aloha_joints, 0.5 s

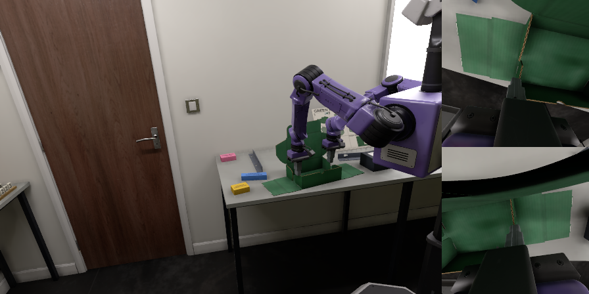R joints 98 23 59 99 -73 -72 111, 480 -66 80, 11 -2 -99, -24 -97 0, 0. L joints 124 10 20 101 -33 -38 37, 484 170 81, 0 0 -100, -24 -97 0, 0. Torso joints 822. Base. Camera -369 1048 695, 83 -44 -35, -50 -86 -10
[2.172, 0.171, 0.344, 1.769, -0.576, -0.671, 0.650, 0.00, 1.715, 0.400, 1.034, 1.733, -1.281, -1.263, 1.929, 0.00, 0.822, 0.000, 0.000, 0.000]

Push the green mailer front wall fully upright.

[2.159, 0.166, 0.343, 1.763, -0.580, -0.658, 0.651, 0.00, 1.684, 0.403, 1.041, 1.703, -1.175, -1.268, 1.862, 0.00, 0.822, 0.000, 0.000, -0.001]
